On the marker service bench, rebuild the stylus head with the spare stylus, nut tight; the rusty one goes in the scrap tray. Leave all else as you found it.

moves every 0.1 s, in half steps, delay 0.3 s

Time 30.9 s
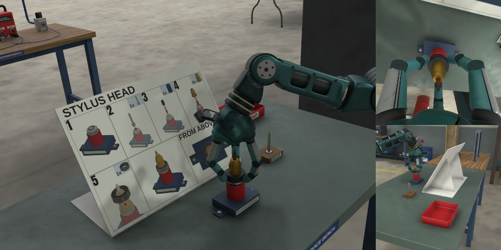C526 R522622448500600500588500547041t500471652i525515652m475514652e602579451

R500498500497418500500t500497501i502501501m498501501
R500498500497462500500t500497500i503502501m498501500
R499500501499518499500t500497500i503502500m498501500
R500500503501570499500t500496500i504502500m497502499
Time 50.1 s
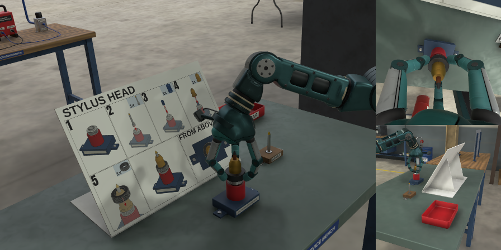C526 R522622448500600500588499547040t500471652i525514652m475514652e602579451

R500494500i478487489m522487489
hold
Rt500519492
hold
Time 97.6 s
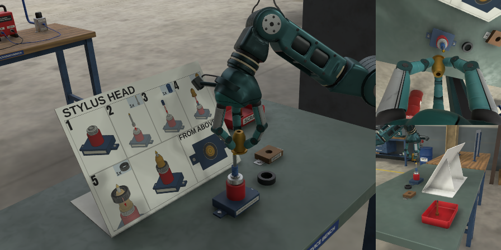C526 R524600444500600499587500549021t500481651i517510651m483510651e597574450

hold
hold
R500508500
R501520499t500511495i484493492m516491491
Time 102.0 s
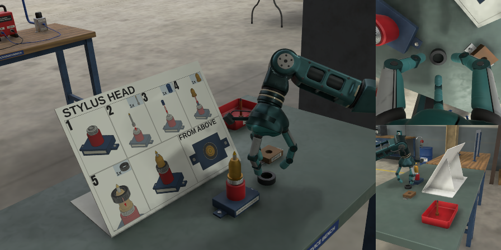C526 R544632469500600500565500576061t500461652i534519652m466519653e616590463

hold
R500512500t500502500i499499500m501499500
R500526500t500504499i494497498m506496498
R501534499t500502500i498499500m502499500
R500530500t500506500i495497500m506497500
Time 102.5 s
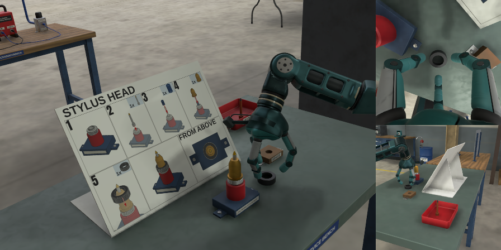C526 R544633469500600500565500576061t500461652i534519652m466519653e617590463

R500518500t500510501i492496501m507496501
R500506500t500509498i489493497m512493497
Rt500501500i499500500m501500500
Rt500505498i495497498m505497498
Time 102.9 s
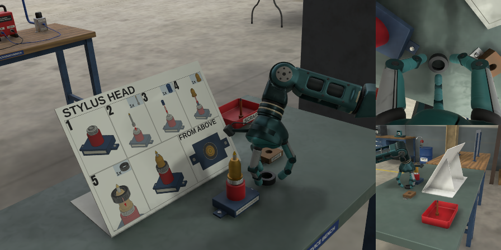C526 R544639469500600500565500576054t500464652i530518652m470517652e618590462

R500496500t500516495i483490493m518490493
R500486500t500526489i470483484m530483483
R500468500t500528487i467481480m534481479
R499440501t500526487i469482481m532482480
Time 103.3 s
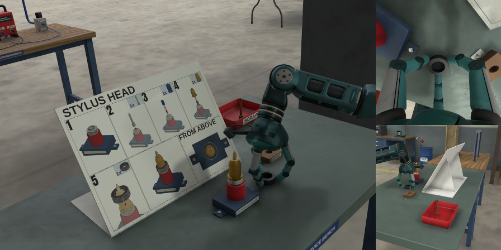C526 R544640469500600500565500576043t500470652i526515652m474515652e618591462

R500416500t500524489i471483483m530483483
R500402500t500523490i472484485m528484484
R497396497501498499500t500522490i473484485
R488400489501490499500i474485485m527484485
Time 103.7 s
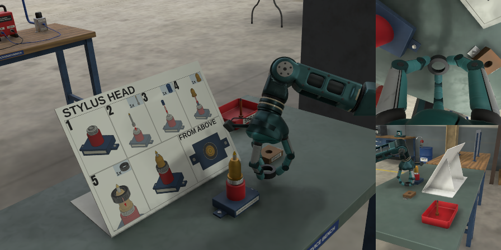C526 R544633469500600500565500576039t500473652i524514651m476514652e617590462

R478410479499480499500t500521491i474485486m526485486
R470434468499472499500
R464462463500466500500i475485486
R461484463500464500500
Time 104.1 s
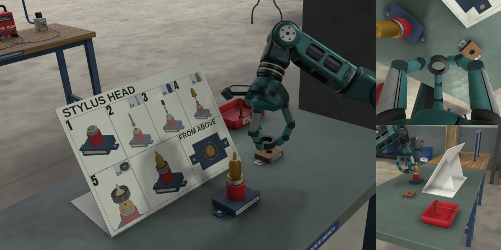C526 R543612468499600501563500578039t500473652i524514651m476514652e610585464

R461494463499464499500
R462498464500464500500
R462500464500464500500
R462500461499464501500
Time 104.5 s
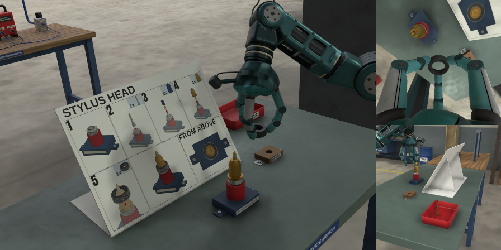C526 R536602461500600500543500590039t500473652i524514651m476514652e600575463

R462500461499466501500
R470500468499472501500
R480498478500480500500
R488498489500488500500
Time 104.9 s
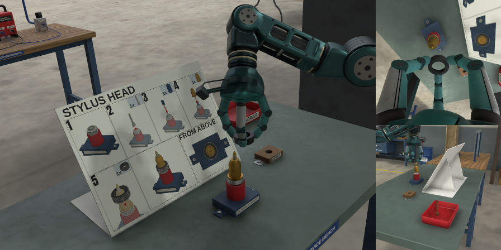C526 R527602453501600500517500599039t500473652i524514651m476514652e592565460

hold
hold
hold
R501510501
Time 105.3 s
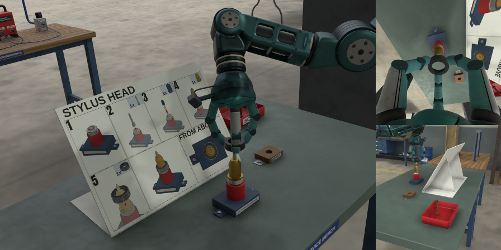C526 R522602448501600500501500600039t500473652i524514651m476514652e586556457

R501524501
R500538500
R500546500501500501500
R501550499
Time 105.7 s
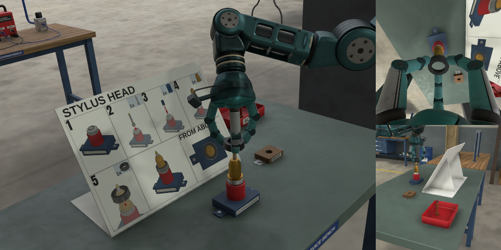C526 R522603448500600500500500600039t500473652i524514651m476514652e587557457

R501550499
R500544500
R500538500
R500528500
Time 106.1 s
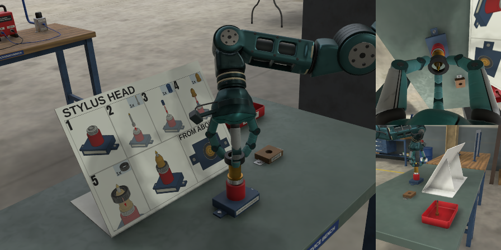C526 R522613448500600500501500600039t500473652i524514651m476514652e588559457

R500516500
R499506501
hold
hold
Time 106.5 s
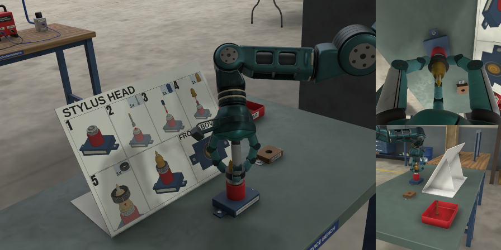C526 R522621448500600500501500600039t500473652i524514651m476514652e588559457

R499504501500538500500
R500504500500574500500
R501502501500590500500
R500502500500592500500
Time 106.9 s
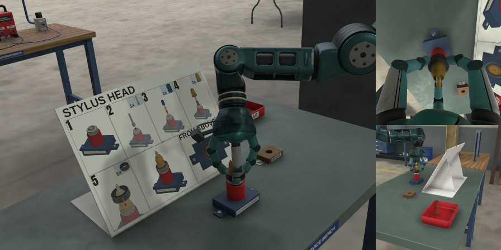C526 R522622448500600500501500600039t500473652i524514651m476514652e587559457

R500504500500592500500
R500504500500592500500t500516494i481489491m520488491
R500504500501592501500t500505499i493496498m507496498
R500502500501584501500t500499500i501500500m499500500
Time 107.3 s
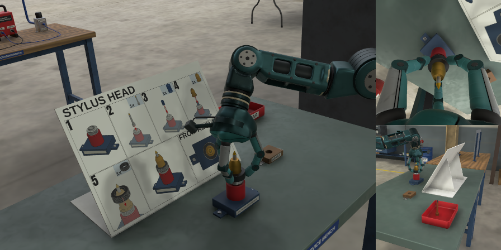C526 R522622448501600500557500582039t500473652i524514651m476514652e597573455

R500502500500554500500t500499500
Rt500499500i501501500m499501500
Rt500498500i501501500m499501500
R500502500501500501500t500494500i505503500m495503500
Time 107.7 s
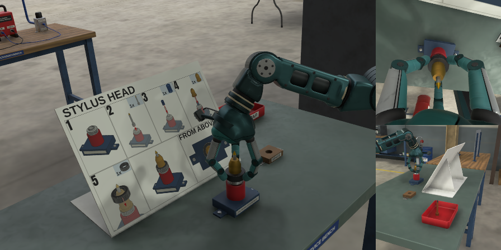C526 R522622448500600500595500531041t500471652i525514652m475515652e603580450

Rt500493500i506503500m494503500
Rt500495500
Rm498501500
hold
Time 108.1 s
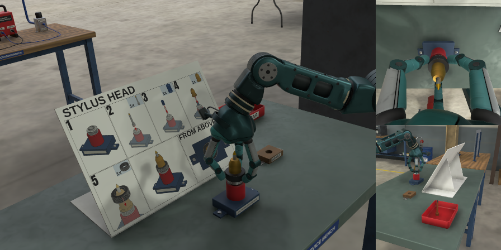C526 R522622448500600500598500522050t500467652i528516652m471517652e604581449

R500500500500476500500
R501500501501432499500
R501500501501400499500
R499500501499388499500
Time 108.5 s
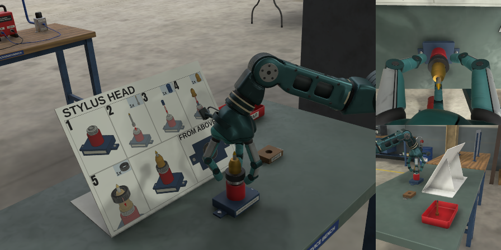C526 R522622448500600500597500524057t500463652i532518652m468519652e603581450

R497500500497386500500t500505500i496498500m505497500
R497498500497388500500t500510500i491495500m509495500
R500496500497414500500t500507498i492496498m508495497
R500496500499458501500t500501500i500500501m501500500
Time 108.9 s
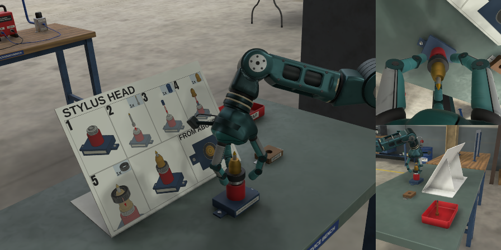C526 R523622448501600501565499576057t500463652i532518652m468519652e598575454

R500498500500512500500t500499500i498499500m499500500
R500498500501562499500t500509498i489494497m511493497
R501500501500594500500t500520492i476486488m525486488
R501500501500606500500t500528487i468482480m534480479
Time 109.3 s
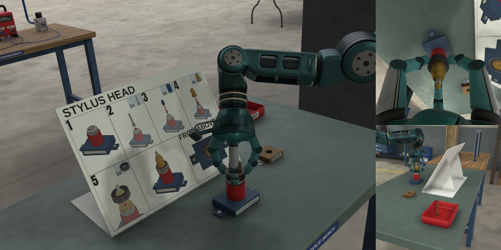C526 R522622448500600500510500599043t500470652i526515651m474515651e590563457

R501500499500610500500t500517493i480489490m521488490
R501500499500612500500t500502499i497499499m503499499
R501498499500596503500t500498501i502501501m498501501
R499498499501552501500t500497500i502501500m497501500
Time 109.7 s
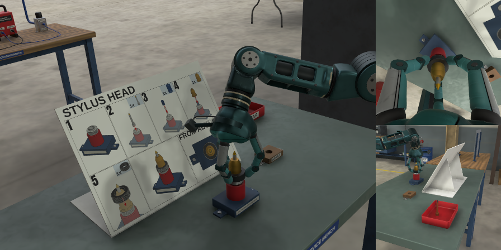C526 R522622448501600500572499569038t500472652i523513651m476514651e600577453

R499500499500498500500t500497500i502501500m497501500
R500500500501442499500t500497500i502501500m497501500
R501500501501404499500t500495500i505503500m496502500
R500500500500390500500
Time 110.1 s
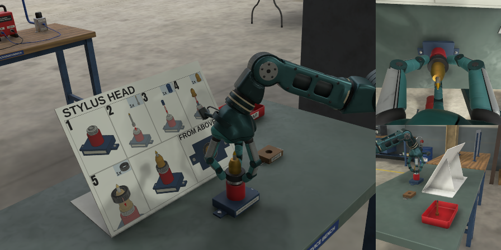C526 R522622448500600500597500523044t500469652i525515652m473515652e603581450

R499500501499388501500t500504500i497498500m504498500
R499500501497388500500t500504500i497498500m504498500
R500498500497404500500
R500498500497448500500t500504500i497498500m504498500
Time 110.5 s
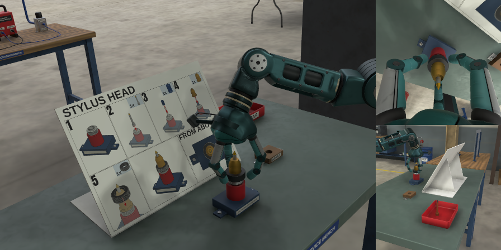C526 R522622448501600501568499573053t500465652i530517652m470517652e599576454

R500500500500500500500
R500500500501552499500t500504500i497498500m499500500
R501500501500588500500t500506498i491495497m510494496
R501500501500606500500t500517493i479488490m522487489
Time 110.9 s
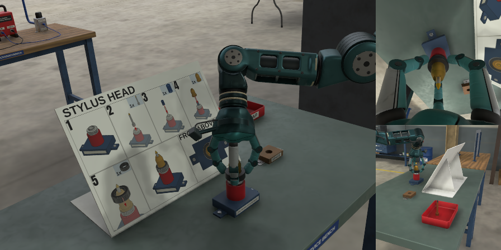C526 R522622448500600500511500599044t500469652i526515652m474515652e590563457

R500500500500612500500t500514494i482490491m519489491
R501500499501612501500t500504499i496498499m504498499
R501498499501602501500t500498501i502501501m498501501
R499498499499562501500t500497501i503502501m497502501
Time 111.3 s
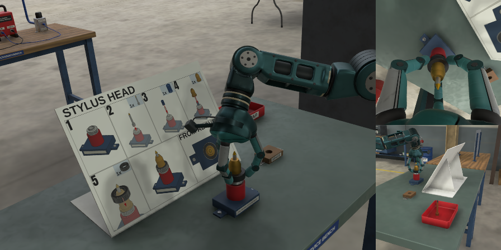C526 R522622448501600500561500579040t500471652i524514652m475514652e598574455

R499500499500510500500t500497500i503502500m497502500
R501500499501452499500t500497500i503502500m497502500
R501500501501408499500t500494500i505503500m495503500
R500500503500390500500m496502500
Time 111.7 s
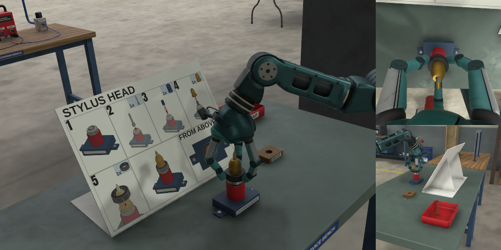C526 R522622448500600500597500523044t500470653i526515653m473515653e603581450

R499500501499388501500t500505500i496498500m504498500
R499500499497388500500t500506500i495497500m505497500
R499498499497398500500
R500498500497438500500t500505500i496498500m505497500
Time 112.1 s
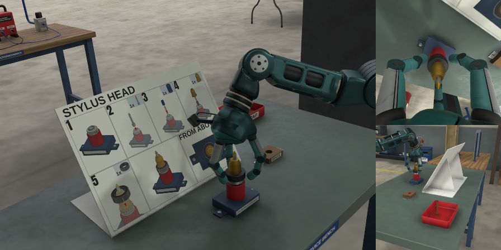C526 R522622448501600501571499570054t500464653i530517653m469518653e599576453

R501498501499488499500t500505498i495497498m505497498
R501500501500544500500t500513495i485491493m515491493
R501500501500584500500t500515494i481489491m519489491
R501500501500604500500t500516494m519489491
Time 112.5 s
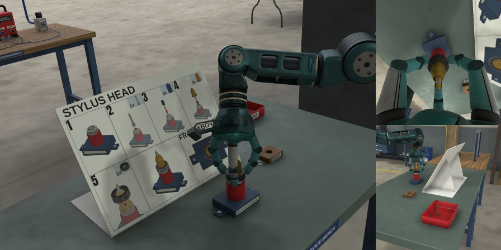C526 R522622448500600500511500599043t500470653i525515653m473515653e590563457

R500500500500610500500t500513495i484491493m516491493
R501498499501612501500t500505498i494497498m506496498
R501498499501608501500t500499500i501500500m499500500
R499498499500570500500t500499500i501501500m499501500
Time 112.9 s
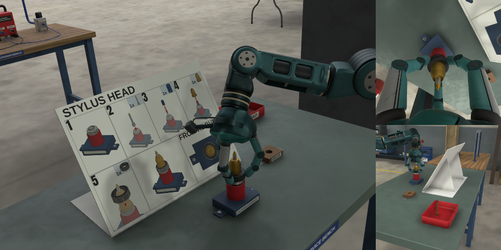C526 R522622448501600500566500575039t500472652i523513652m475514652e600576454

R499498499500522500500t500498500i502501500m498501500
R501500499500462500500t500498500i502501500m498501500
R503502500500414500500t500495500i504503500m496502500
R499500501500392500500t500494500i506503500m496502500
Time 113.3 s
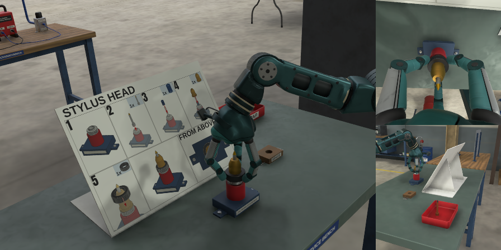C526 R522622448500600500597500524042t500471652i525514652m474515652e603581450

R499500501500388500500t500502500i498499500m502499500
R499498501500388500500m504498500
R500498500499394499500i496498500
R500498500497430500500t500505500i496498500m504498500
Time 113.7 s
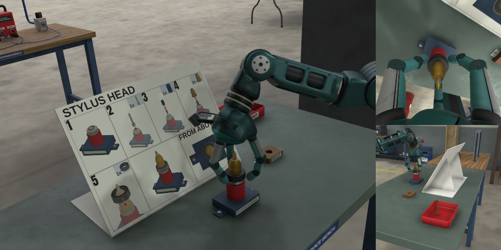C526 R522622448500600501574499567051t500466652i529517652m470517652e600577453

R500498500497476500500t500505499i494497498m506497498
R501500501500534500500t500515495i482489492m519489492
R501500501500578500500t500523489i471483483m530483483
R500500500500602500500t500522490i474485486m527484485
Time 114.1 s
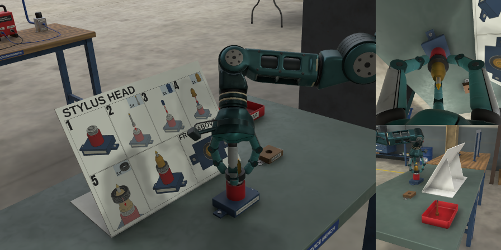C526 R522622448500600500512500599044t500470652i526515652m474515653e590563457

R500500500500610500500t500518492i478488489m523487488
R501500499501612501500t500508497i490494496m511494496
R501500499501610501500t500499500i501500500m500500501
R499498499499578501500t500499500i501501500m499501500
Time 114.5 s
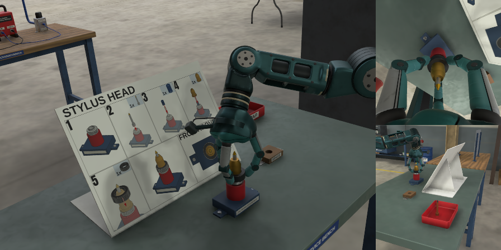C526 R522622448501600500563500577038t500472652i523513651m476514652e599576454

R499500499499534501500t500498500i501501500m499501500
R500500500501474499500t500498500i501501500m499501499
R503500500501422499500t500496500i503502499m497502499
R500500500500396500500t500494500i506503500m495503500
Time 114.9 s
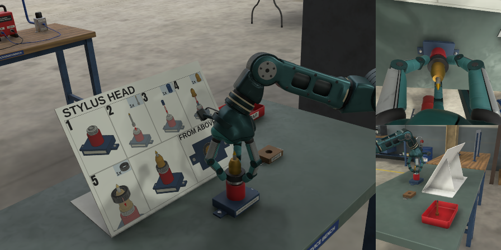C526 R522622448500600499597501523043t500471652i525515652m474515653e603581450

R499502501500388500500t500500501i501501501m500500501
R499500501500386500500t500504500i498499501m503498500
R500498500497388500500t500504500
R499498499497422500500t500505500i496498500m505497500
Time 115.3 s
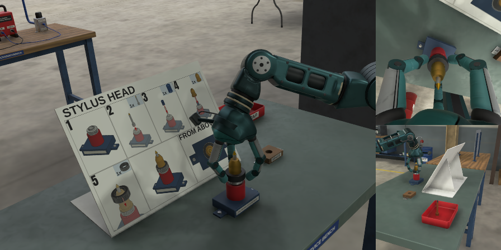C526 R522622448500600501570499572052t500466652i529517652m470517652e598574454

Rt500501500i498499500m502499500
R501500501500524500500t500512496i485492494m515491494
R501500501500570500500t500521491i474485486m527484485
R501500501500598500500t500523489i473484484m529483483
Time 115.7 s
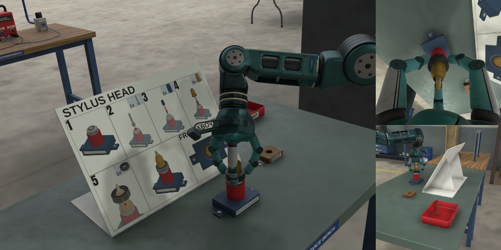C526 R522622448500600500513500599044t500470652i526515652m473515652e590563457

R500500500500608500500t500521490i475486486m526485485
R500498500500612500500t500511496i487493494m514492494
R501498499501612501500t500499500i500500501m500500501
R500498500501586501500t500499500i501501500m499501500
